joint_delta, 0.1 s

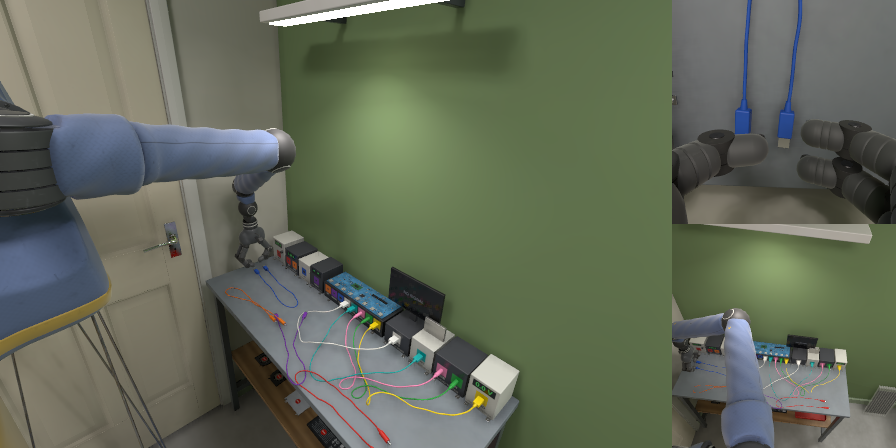R joints 84 -6 -120 70 -60 1 0, 763 208 50, 4 -1 -100, -98 19 -4, 22, tips 0 -23 159, 15 22 160, -15 21 160. Torso joints 891. Base. Camera 37 -882 814, 69 60 -41, 66 -75 1

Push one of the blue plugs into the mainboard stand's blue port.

R480508504501499466560501t500500500i500500500m500500500 B500500500
